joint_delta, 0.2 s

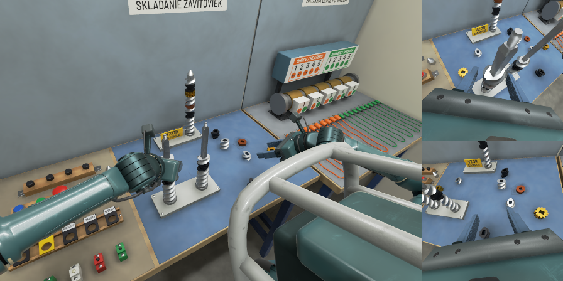R joints 139 88 -123 131 -97 55 25, 450 -292 145, 71 29 -64, 38 -93 0, 62. L joints 129 40 -111 117 -96 43 47, 490 44 184, 58 -48 -66, -63 -77 0, 63. Torso joints 208. Base. Camera 61 175 651, 65 -41 -64, -48 -87 7

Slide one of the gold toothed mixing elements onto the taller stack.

L505510501510503504499500 B500500500
